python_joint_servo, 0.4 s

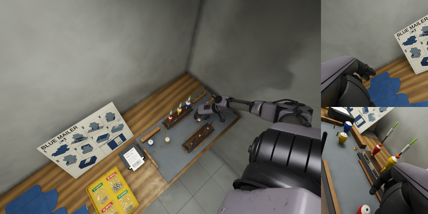R joints -32 54 77 114 -28 -77, 233 -556 90, 2 2 -100, 93 37 3, 23, tips 15 20 124, 23 72 126, 5 43 75, -11 40 66, -27 38 60. L joints 3 26 131 21 -94 17, 450 340 395, 0 0 -100, -100 0 0, 96, tips 15 12 123, 26 -105 124, 5 -106 125, -16 -106 122, -40 -102 103. Torso joints 751. Base. Head -54 60. Camera 199 -54 987, 29 -40 -87, -81 -58 0
right.servo_j([-0.559, 0.943, 1.341, 1.988, -0.488, -1.344])
right.gripper.move(0.023)
right.move_thumb(0.015, 0.020, 0.124)
right.move_index(0.023, 0.072, 0.126)
right.move_middle(0.005, 0.043, 0.075)
right.move_ring(-0.011, 0.040, 0.066)
right.move_little(-0.027, 0.038, 0.060)
left.servo_j([0.052, 0.452, 2.284, 0.371, -1.635, 0.290])
left.gripper.move(0.096)
left.move_thumb(0.015, 0.012, 0.123)
left.move_index(0.026, -0.105, 0.124)
left.move_middle(0.005, -0.106, 0.125)
left.move_ring(-0.016, -0.106, 0.122)
left.move_little(-0.040, -0.102, 0.103)
torso.move(0.751)
base.move(0.000, 0.000, 0.000)
head.move(-0.948, 1.052)

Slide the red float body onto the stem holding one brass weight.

right.servo_j([-0.543, 0.927, 1.314, 1.985, -0.475, -1.342])
right.gripper.move(0.022)
right.move_ring(-0.011, 0.039, 0.066)
right.move_little(-0.027, 0.038, 0.059)
